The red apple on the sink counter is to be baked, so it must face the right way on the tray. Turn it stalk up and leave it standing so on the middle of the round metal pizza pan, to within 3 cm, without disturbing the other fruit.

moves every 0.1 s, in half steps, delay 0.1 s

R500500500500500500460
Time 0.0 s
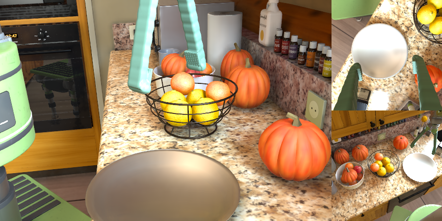C523 R498548400500600500566500575140e423411427

R500502513500502500460
R502504532501504498460
R506508561503508497500
R508510585504510495500
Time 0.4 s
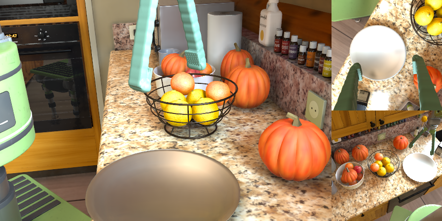C523 R499549408501600501569499573138e423410430

R509514597506512496460
R509514604506514494460
R508514606506514494460
R508512606506514494460
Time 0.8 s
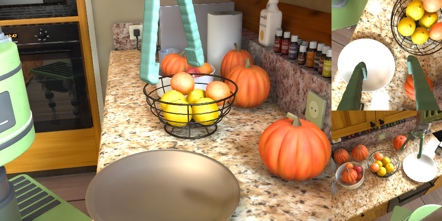C523 R501552430506600503575494566105e422409439

R510512606506514494461
R510514606508514494500
R509514608508512494500
R508512606506512496500
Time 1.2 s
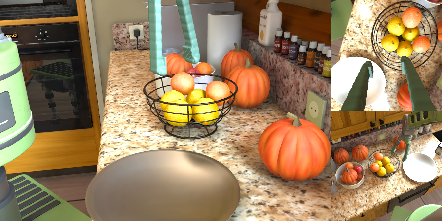C523 R503554453510599506581488557069e422408448

R508512606506514496500
R508512606508514494500
R508510606508512494500
R507510607506512494500
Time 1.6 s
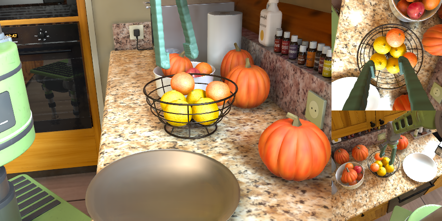C523 R505557473514599507586484549066e423409455

R510512606506514494500
R513512603508514494500
R516512600508512494500
R517514596506512494500
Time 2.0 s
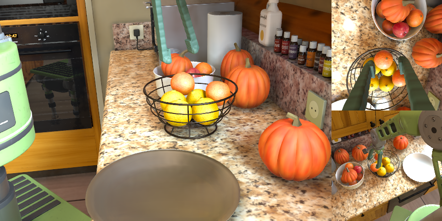C523 R508560499519598509590479538066e425413468

R518514594506512494500
R519514590506510496500
R518510575506508496500
R512508554506506496500
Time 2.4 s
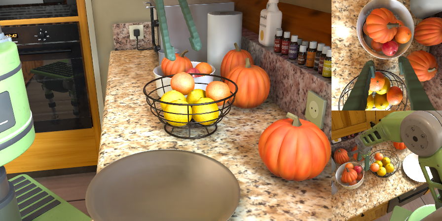C523 R512563518523597510592475530066e428418477

R505504531503504497500
R503502511
hold
hold
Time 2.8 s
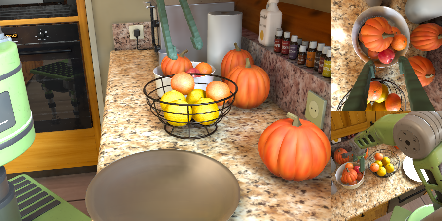C523 R513563522525596510592473528066e428419480

hold
hold
R504518506499502502500
R509536511
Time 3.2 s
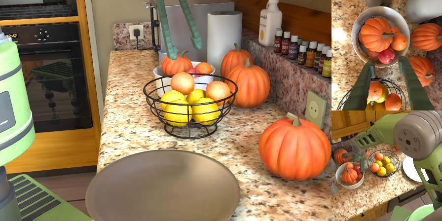C523 R513564522525596510592474528066e429420480

R512550516501504504500
R514554515
R512554508
R511548506
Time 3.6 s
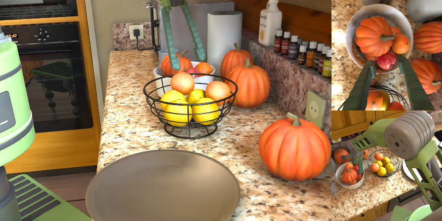C523 R515574525522597510594476526066e435426483

R510538503
R506528500
R506522500
R504520501
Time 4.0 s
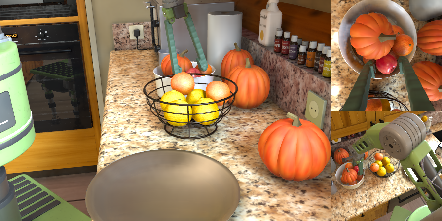C523 R517582525523597510593476526066e439432485

R504518501500500500488
R504518501
R504518501
hold
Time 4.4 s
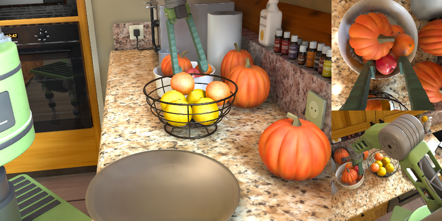C523 R517582525520598509594478526066e440434486

hold
hold
hold
hold
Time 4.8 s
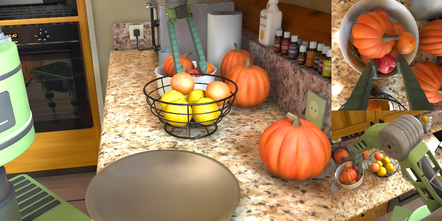C523 R518582525521597509594478526054e441434486

R500506500501504496500
R499498502498506499512
R498492506496510501500
R498490508493512502500
